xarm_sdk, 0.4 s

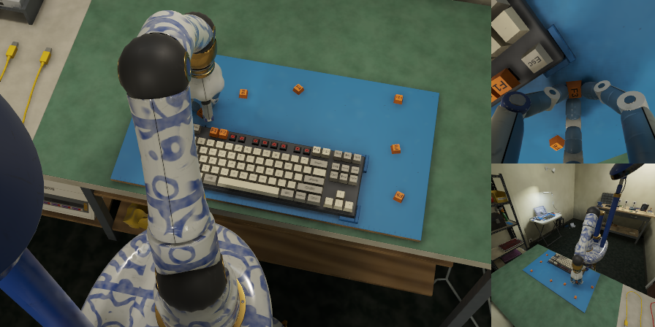R 476 101 885, 0 0 -100, 90 44 0, 12, tips 0 -15 147, 16 9 147, -7 4 147. Base. Camera -254 -189 2132, 44 13 -89, 22 -97 -3
arm.set_servo_cartesian([476.1, 100.9, 885.3, 179.9, -0.2, 116.4])
arm.set_gripper_position(70)
arm.move_thumb(0.0, -14.8, 146.6)
arm.move_index(16.2, 9.4, 147.1)
arm.move_middle(-6.8, 4.4, 147.2)
base.move(0.0, 0.0, 0.0)

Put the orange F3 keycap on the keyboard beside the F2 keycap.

arm.set_servo_cartesian([475.1, 101.6, 884.1, 180.2, -0.1, 116.4])
arm.set_gripper_position(0)
arm.move_thumb(0.0, -10.8, 144.6)
arm.move_index(10.9, 6.3, 145.2)
arm.move_middle(-3.8, 2.4, 144.2)
